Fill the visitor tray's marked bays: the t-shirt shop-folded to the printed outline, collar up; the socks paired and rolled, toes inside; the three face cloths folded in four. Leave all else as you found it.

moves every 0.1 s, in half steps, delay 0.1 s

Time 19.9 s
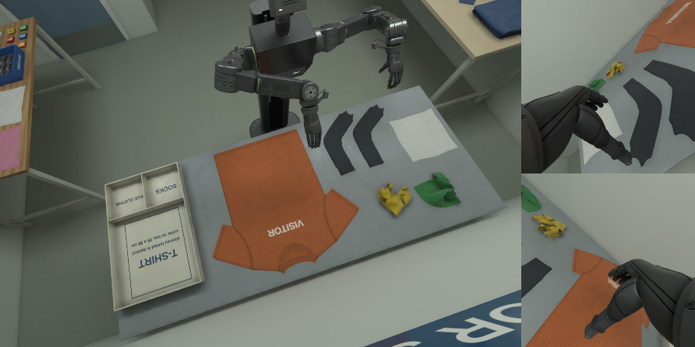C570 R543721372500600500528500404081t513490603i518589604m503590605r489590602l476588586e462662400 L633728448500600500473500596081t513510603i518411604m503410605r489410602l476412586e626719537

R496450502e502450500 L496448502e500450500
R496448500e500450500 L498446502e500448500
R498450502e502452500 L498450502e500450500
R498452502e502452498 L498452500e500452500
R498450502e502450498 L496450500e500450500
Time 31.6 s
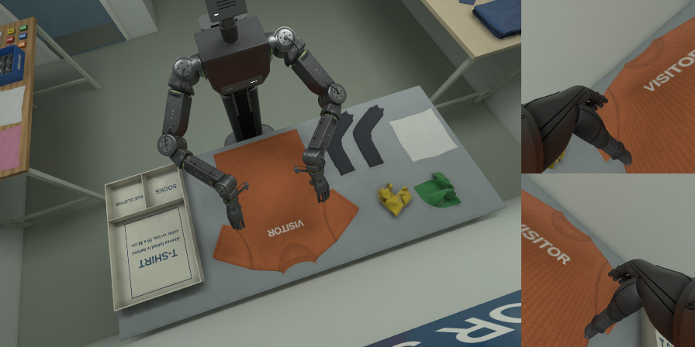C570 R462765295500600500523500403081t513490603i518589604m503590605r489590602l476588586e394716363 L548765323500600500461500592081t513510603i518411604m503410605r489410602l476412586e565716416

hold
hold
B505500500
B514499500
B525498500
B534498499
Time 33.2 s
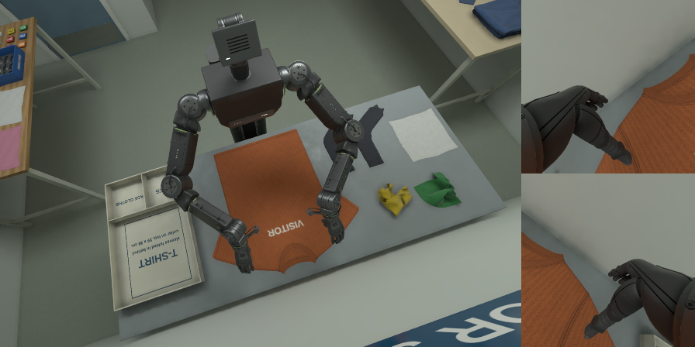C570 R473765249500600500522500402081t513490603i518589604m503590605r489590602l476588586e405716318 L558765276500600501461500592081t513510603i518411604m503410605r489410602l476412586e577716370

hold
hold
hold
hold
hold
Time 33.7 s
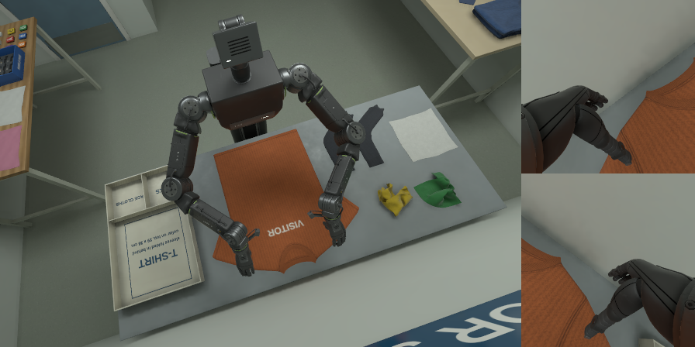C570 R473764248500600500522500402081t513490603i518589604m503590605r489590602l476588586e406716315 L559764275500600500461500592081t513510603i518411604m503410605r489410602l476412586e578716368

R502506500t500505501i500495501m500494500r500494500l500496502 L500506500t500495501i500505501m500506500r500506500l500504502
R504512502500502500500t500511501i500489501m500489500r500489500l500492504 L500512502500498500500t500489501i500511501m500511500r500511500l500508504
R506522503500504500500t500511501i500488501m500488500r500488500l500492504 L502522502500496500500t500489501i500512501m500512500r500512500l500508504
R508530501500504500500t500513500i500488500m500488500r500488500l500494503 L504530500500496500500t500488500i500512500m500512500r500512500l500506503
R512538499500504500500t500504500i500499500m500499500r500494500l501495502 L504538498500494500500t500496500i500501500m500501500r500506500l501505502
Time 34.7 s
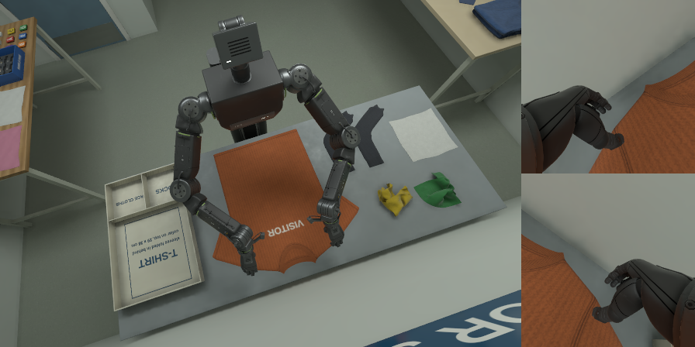C570 R477776246500600500517500401046t513512605i518570606m503572605r490572602l477575592e413721316 L560776273500600500457500590047t513488605i518430606m503428605r490428602l477425592e573721367

R512544499500506500500i500501500 L506544495500494500500i500499500
R512544497500506500500t500497500 L504544498500494498500
R512540499500506500500 L504540498500494498500
R512536499500506500500 L502536498498494500500
R508530501 L502530498
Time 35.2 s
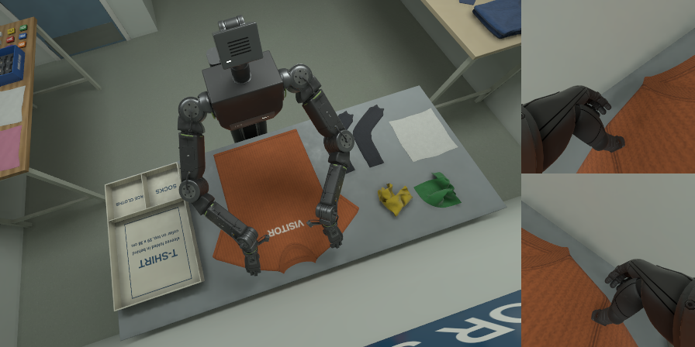C570 R480786246500600501513501401049t512509605i518571605m503571605r490571602l477573592e420725317 L562786272500600501453499588050t512492605i518429605m503429605r490429602l477427592e568724365

R506522501498504500500 L502524500500496500500
R502514502
hold
hold
hold
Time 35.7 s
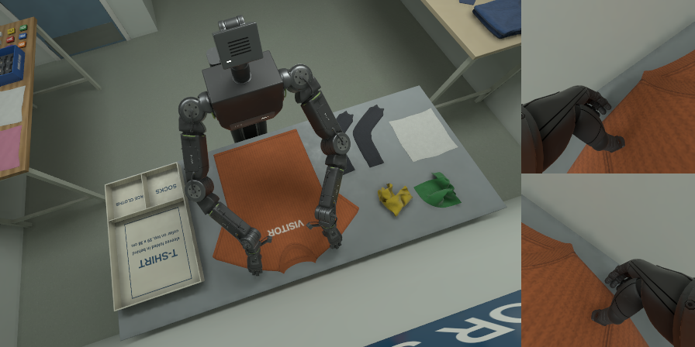C570 R481791245500600500510500401050t512508605i518570605m503571605r490571602l477573592e424726318 L562791271500600501450499587050t512492605i518429605m503429605r490429602l477427592e565726363

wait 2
R500500502 L498502502
R500502504 L498504504498500500500
R501506506 L498508504
R499510506 L499510506
R499512506 L499512506
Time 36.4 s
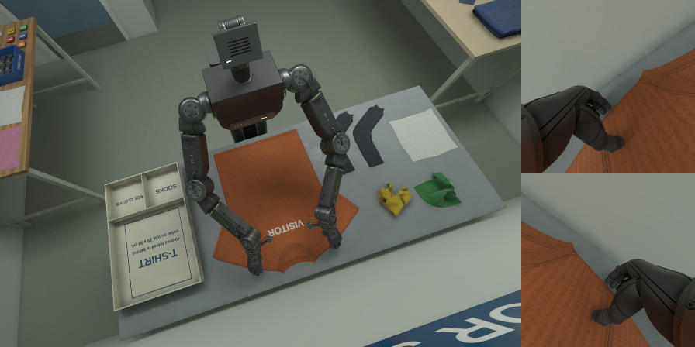C570 R481792245500600500510500401050t512508605i518570605m503571605r490571602l477573592e425727318 L562792271500600500450500587050t512492605i518429605m503429605r490429602l477427592e565727364

R499512506 L499512506
R499508506 L498510504
R498506504 L498508504
R498504504 L498504504
hold
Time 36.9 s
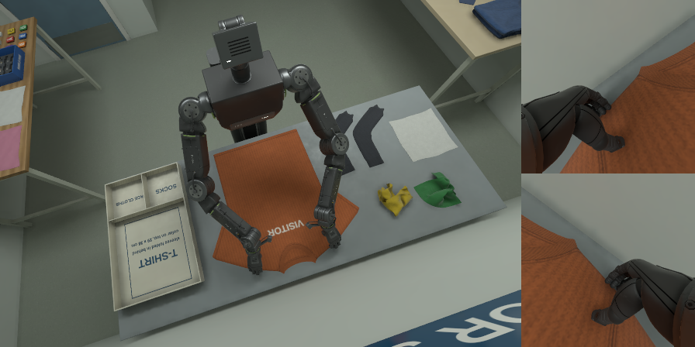C570 R481794246500600500510500401049t512509604i518570605m503571605r490571602l477573592e425728319 L562794272500600500450500587050t512491605i518429605m503429605r490429602l477427592e564728364

hold
Rt500499500
Rt500498500 Lt501501500
hold
hold
Rt501498500
Lt501502500
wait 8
Ri500500499
Rt500499500l500499500 Lt501500500l500501500
Rt500505500i500495500m500495500r500495500l500495500 Lt500495500i500505500m500505500r500505500l500505500
Ri500494500l500495500
Rt500505500i500495501m500495500r500495500l500495500 Lt500495500m500505500r500505500l500505500
Rt500505500i500495500m500495500r500495500l500495500 Lt500495500i500505500m500505500r500505500l500505500
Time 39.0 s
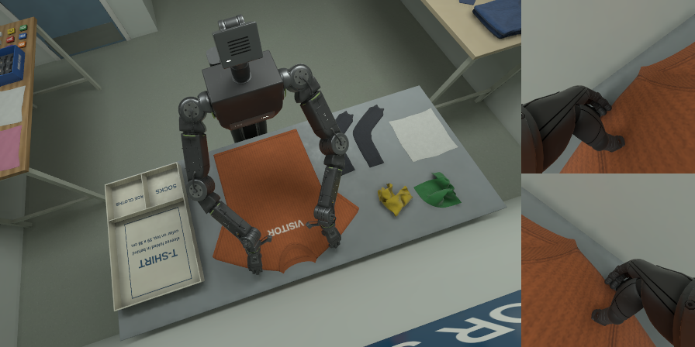C570 R481794246500600500510500401047t513509604i518568605m503569605r490569602l477569592e425728319 L562795272500600500450500587047t513491604i518431605m503431605r490431602l477431592e564728364

Ri500495500m500495500r500495500l500495500 Li500505500m500505500r500505500l500505500
Rt500505500i500495500m500495500r500495500l500495500 Lt500495500i500505500m500505500r500505500l500505500
Ri500495500m500495500r500495500l500495500 Li500506500m500505500r500505500l500505500
Rt500505500i500495500m500495500r500495500l500495500 Lt500495500i500506500m500505500r500505500l500505500
Rt500505500i500495500m500495500r500495500l500495500 Lt500495500i500506500m500505500r500505500l500505500
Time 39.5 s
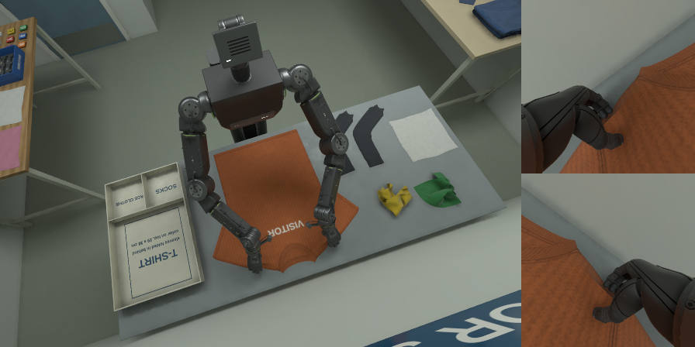C570 R481794246500600500510500401035t512513604i518560605m504561605r490561602l477561592e425728319 L562794272500600500450500587035t512487604i518439606m504440605r490439602l477439592e564728364

Rt500505500i500495500m500495500r500495500l500495500 Lt500495500i500506500m500505500r500505500l500505500
Rt500506500i500495500m500495500r500495500l500495500 Lt500494500i500506500m500505500r500505500l500505500
Rt500506500i500495500m500495500r500495500l500495500 Lt500494500i500506500m500505500r500505500l500505500
Rt500506500i500495500m500495500r500495500l500495500 Lt500493500i500506500m500505500r500505500l500505500
Rt500507500i500495500m500495500r500495500l500495500 Lt500493500i500507500m500505500r500505500l500505500
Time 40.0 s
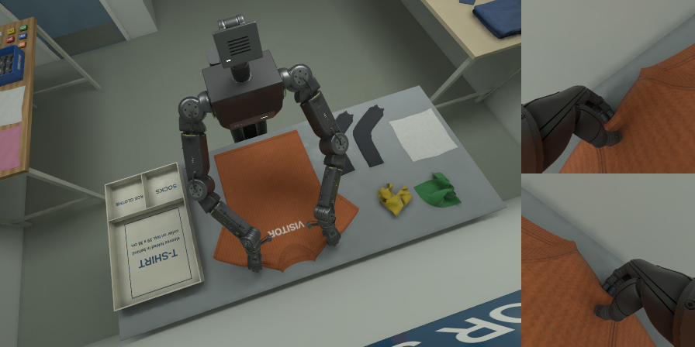C570 R481794246500600500510500401024t512517605i518553605m504553605r490553602l477553592e425728319 L562794272500600500450500587023t512483605i518448606m504447605r490447602l477447592e564728364

Rt500507500i500495500m500495500r500495500l500495500 Lt500493500i500507500m500505500r500505500l500505500
Rt500508500i500494500m500495500r500494500l500495500 Lt500492499i500507499m500505500r500505500l500505500
Rt500508500i500494500m500495500r500494500l500495500 Lt500492499i500508498m500505500r500505500l500505500
Rt500508499i500494499m500495500r500494500l500495500 Lt500491499i500507498m500505500r500505500l500505500
Rt500509499i500493499m500495500r500494500l500494500 Lm500505500r500506500l500506500
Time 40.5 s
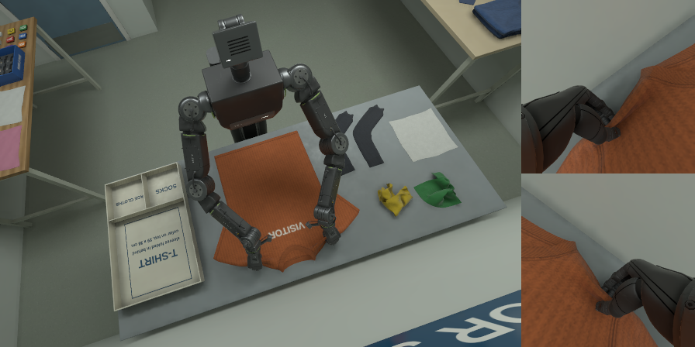C570 R481794246500600500510500401010t512523605i518546606m504546605r490545603l476546592e425728319 L562794272500600500450500587009t512477605i518456606m504455605r490454602l476454592e564728364

Rt501509499m500495500r500495500 Lt500498500m500505500r500506500
Rt501504499i500495499m500495500l501497500 Lt501495499i499500500m500501499
Rt501514496i499495498m500497498 Lt503477492i499510496m500505497
Rt504531486i498486493m501493495 Lt505463481i498518490m501509494
Rt506544475i497479488m501489493 Lt507456472i497524486m501511493
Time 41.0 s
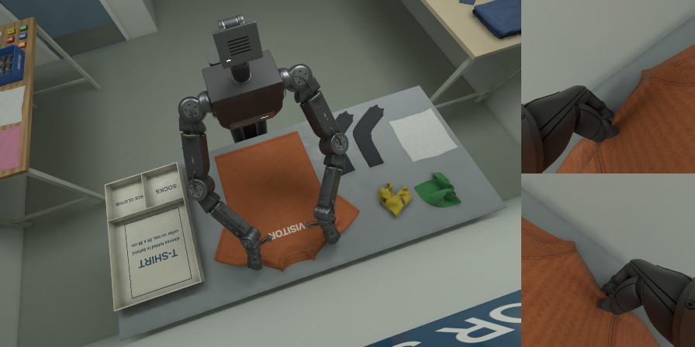C570 R481794246500600500510500401002t512525605i518541605m503540606r490539603l477540592e425728319 L562794272500600500450500587002t512473605i518459605m503459605r490461603l476460592e564728364

Rt507545471i497478486m501487492 Lm502512493
Ri497477486 Lt508457472i496525485
hold
Lm502513493
Rt507543472
hold
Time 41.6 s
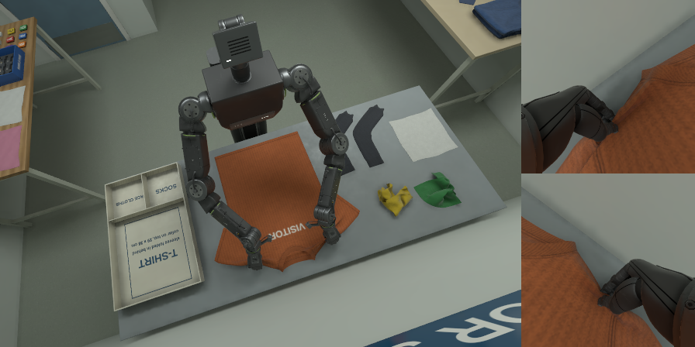C570 R481794246500600500510500401000t512529605i518541605m503542606r490539603l477540592e425728319 L562794272500600500450500587000t512471604i518458605m503459605r489461603l476460592e564728364

Lt507457472
hold
Lm502513492
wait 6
R498496502 L500496502
R498488502 L500486502
R498476500e489486491 L500474502e514486501
R498464502 L498462504e518482500
R496454502m502486492 L498454504
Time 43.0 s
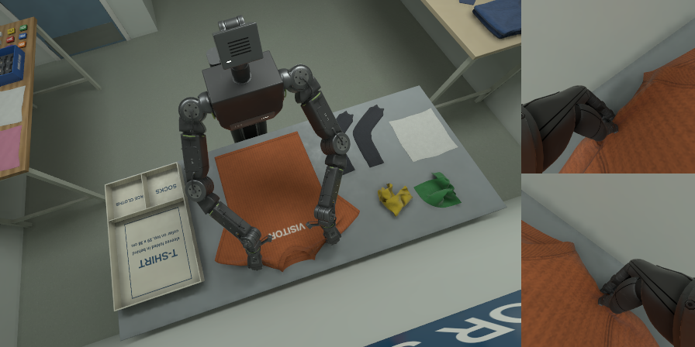C570 R481792246500600500510500400000t512531604i518541605m503541605r490539603l477540592e424727319 L562792272500600500450500587000t512471604i518458605m503459605r489461603l476460592e566727364

R498450504 L498450504498500498500
R498448502498498498500 L500450504498502498500
R500448502496496498500 L500450502496502498500
R500448502494496499500 L500448502496504496500
R498448502494496499500 L500448502494504497500
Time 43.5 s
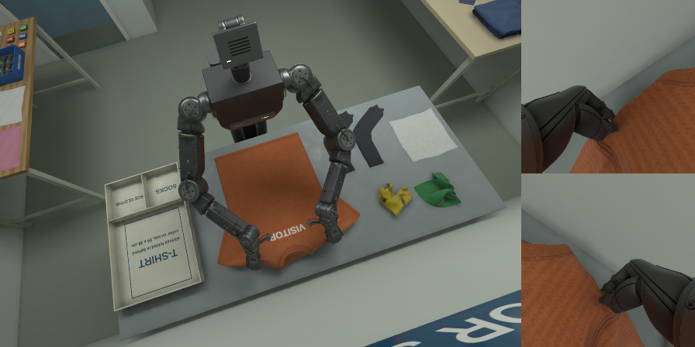C570 R481781246500600498511498401000t512532604i518542605m502541605r490539603l477540592e419723317 L562782272501600498451502587000t512471604i518458605m503459605r489461603l476460592e570723366

R500448502494496499500 L498448502494504497500
R498448500494496499500 L500448502494504497500
R500448500492496499500 L498448502494504497500
R500448500492496499500 L500448500494504497500
R500448500492496499500 L500448500494504497500e516478502
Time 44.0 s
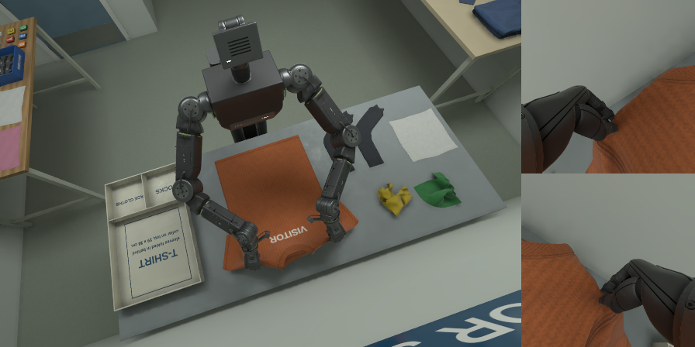C570 R481770246502600493514493401000t512532604i518542605m502541605r490539603l477540592e415720315 L562770272504600493454508588000t512471604i518458605m503459605r489461603l476460592e575720367

R500450500494496499500t508541472 L500448500494504497500
R498452500494498501500 L500452502494504497500
R500456500494498501500 L500456500494502497500
R500462500494498499500m502486492 L500464500
R500472500496498498500e495486494 L500472500496502498500
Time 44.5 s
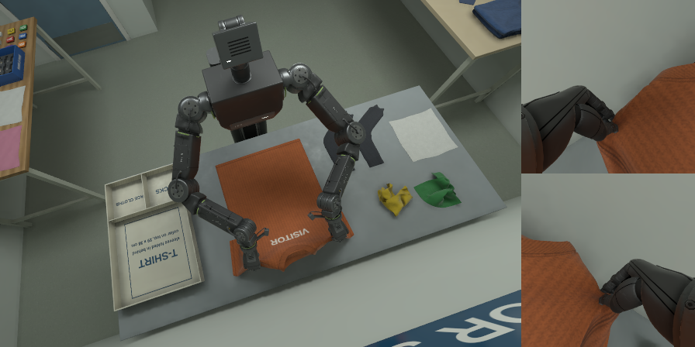C570 R481761245502599488516488402000t512532604i518542605m502541605r490539603l477540592e412717314 L562761272506599489456513589000t512471604i518458605m503459605r489461603l476460592e578717368

R498482502 L500482502
hold
hold
hold
R500500502
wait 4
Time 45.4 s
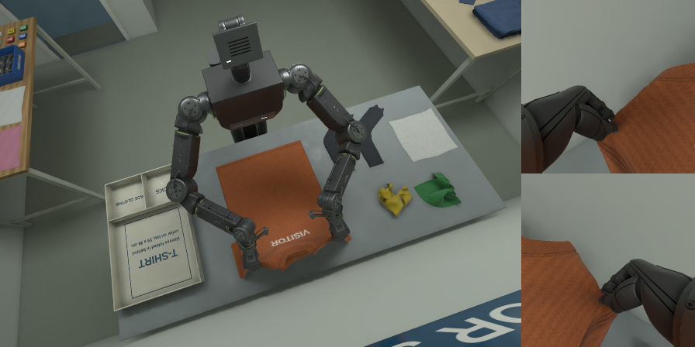C570 R481757245503599487517486402000t512532604i518542605m504541606r490539603l477540592e411716314 L562757271506599487457515589000t512471604i518458605m503459605r489461603l476460592e579715369

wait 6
R498486500498498500500 L500486502498500498500
R500472500494498501500 L500474500496502498500
R500456498492498499500 L500456500492502497500
R500444498490498497500 L500444498489504495500
R500434496488496497500 L502434498487504495500
R500426496486496497500 L502428496487504493500
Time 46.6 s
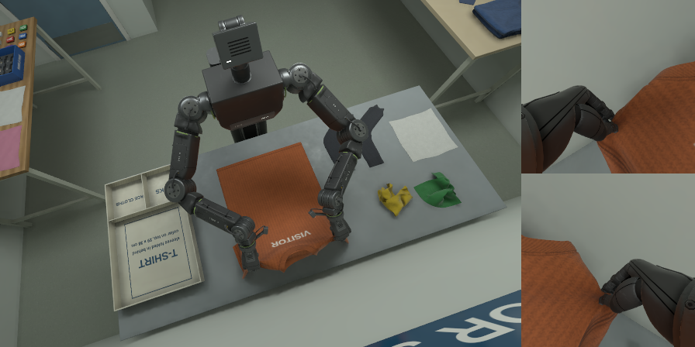C570 R482751244503598483518483403000t512532604i518542605m504541606r490539603l477540592e409714313 L562751271508598483458519589000t512471604i518458606m503459606r489461603l476460592e580714369

R500424496484496498500 L502424496487504493500e512472499
R502422496483496496500 L502420496485504493500
R502420496483494496500 L502422498485504493500
R500420496485494495500e491472493 L502422498485504493500
R500422498486496497500i496475485e491470493 L502422498485504493500
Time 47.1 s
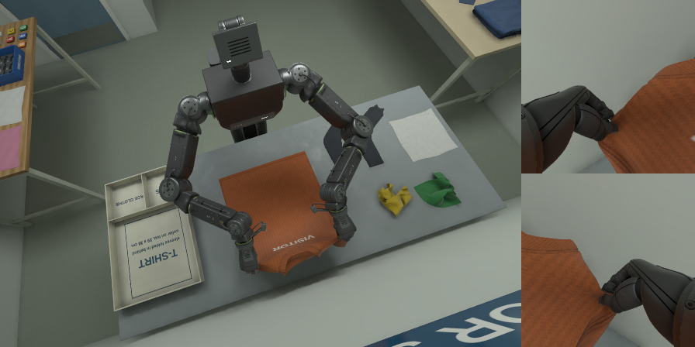C570 R482735243507596472520471407000t512532604i518542605m504541606r490539603l477540592e407709312 L563735269512595473462530588000t512471604i518458606m503459606r489461603l476460592e583709370

R500422498484496498500e495470492 L502420498485504493500
R500424498483496496500 L500422498485504493500
R500422498483496496500 L502422498483504494500
R500422498483496496500 L500422500483504494500
R500422498482498496500 L500422500483504494500
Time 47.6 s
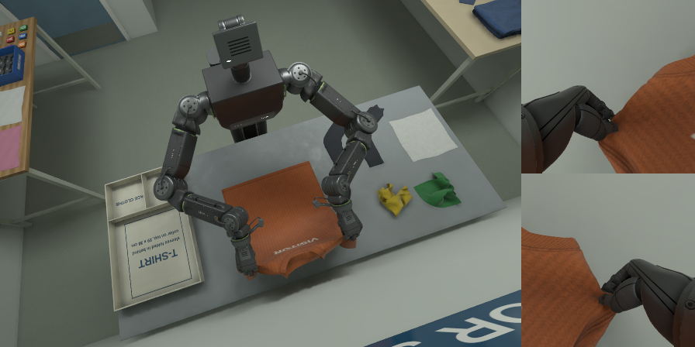C570 R482718241510592461523460411000t512532604i519542605m504541606r490539603l477540592e405703311 L563718268515591462466541585000t512470604i518458606m503459606r489461603l476460592e585704370

R502422498482498496500 L500422500483504496500
R500422498481496494500 L500422500482504496500e506478499
R500422498483496494500e497474494 L500422500481504494500e506472499
R500422498481496494500 L500422500483502494500
R500422500482498496500 L500422500483502494500
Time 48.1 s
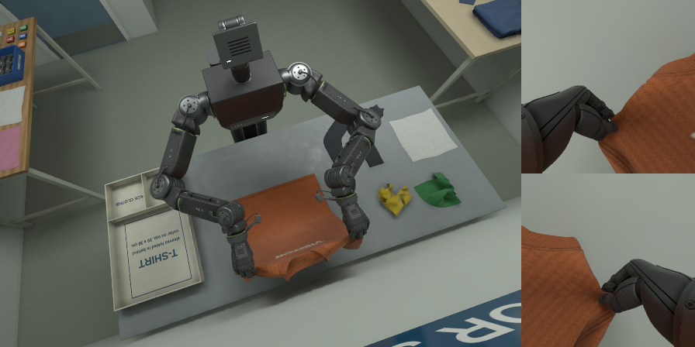C570 R483701240515585450523448418000t512532604i519542605m504541606r490539603l477540592e404699310 L564701267518585450471553579000t512470604i518457606m503459606r489461603l476460592e587699370

R500422500482498496500 L502422500483502494500
R500422498483498496500 L502424500481504494500
R500422498483496494500 L502422500481504494500
R500424498482496496500 L500422500481504494500i496527484
R500422500482496496500e506474495 L500422500483502494500
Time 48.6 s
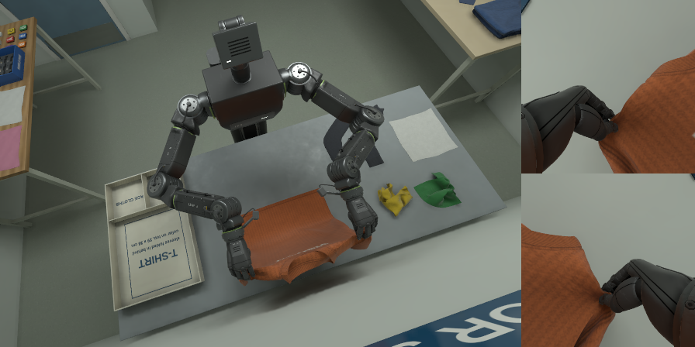C570 R483684239519577439522437426000t512533604i519542605m504541606r490539603l477540592e404694309 L564684266520577439475564572000t513470604i518457606m503459606r489461603l476460592e587694369

R500422500482498496500e508472495 L500422500483502494500
R500422500483498494500e510472495 L500422500483502494500
R500422500483500494500e508476497 L500422500483502494500
R498422500483500494500 L500424500483500496500
R500424500483500496500 L500422500483500496500
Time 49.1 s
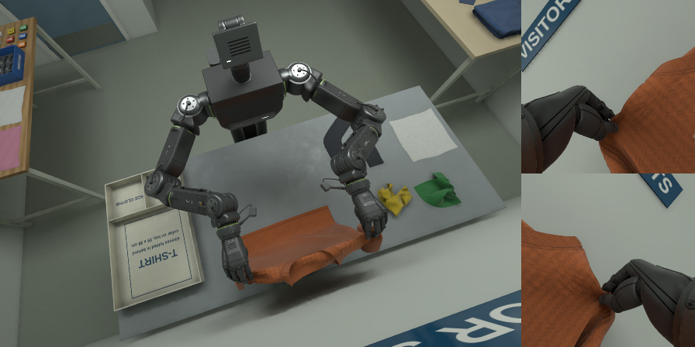C570 R483668238522569431521428434000t512533604i519542605m504541606r490539603l477540592e405688309 L564668265522568431479573565000t512470604i518457606m503459606r489461603l476460592e587689368

R500424500483500496500 L500424500483500496500
R500422498483500496500 L500422500483500494500
R500422498485500495500 L500422500483500494500
R500422500485500495500 L498422502483500496500e486470485
R498422500483500494500e516470498 L500422502483500496500e491468491
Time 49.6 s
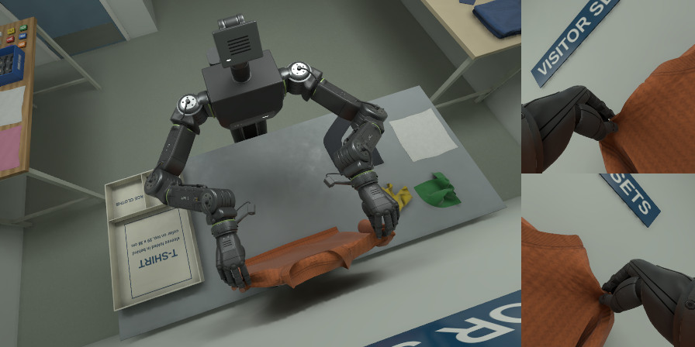C570 R484650236525559423518419444000t512533604i519542605m504541606r490539603l477540592e408683308 L565650264525558422483582555000t512470604i518457606m503458606r489461603l476460592e585683365

R498428502483500494500 L500428502485500495500
R498432502485500495500 L498432502487500495500
R498446502490500497500 L498446502489500495500
R498458502492500497500 L500458502490500497500
R500474502 L500474502
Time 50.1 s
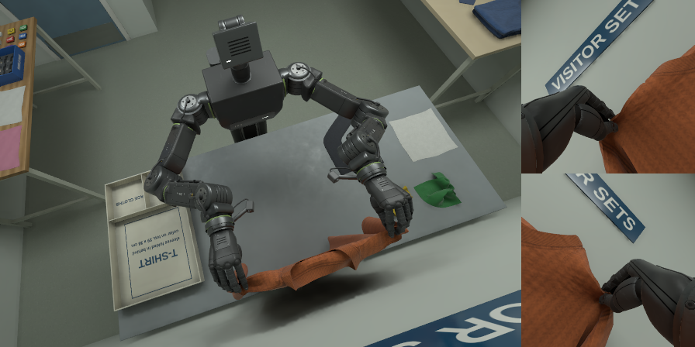C570 R484634236527550417515413453000t512533604i519542605m504542606r490539603l477540592e411677307 L565634263527549417485587547000t512470604i518457606m503458606r489461603l476460592e583677363

R500486502496500498500
hold
hold
hold
hold
